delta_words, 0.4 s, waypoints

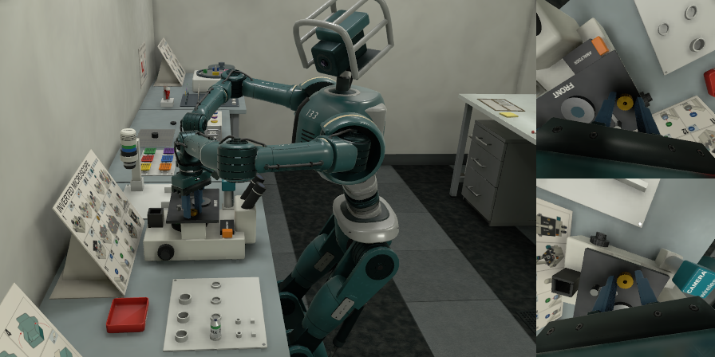R -210 686 1535, -1 100 -1, 79 1 61, 33. L -197 686 1365, 1 100 0, -61 1 -79, 33. Base. Camera 847, 1 39 92, 100 -3 0

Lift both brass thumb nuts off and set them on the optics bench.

R right 0 cw 6 close 18 L right 0 cw 6 close 18 B500500500
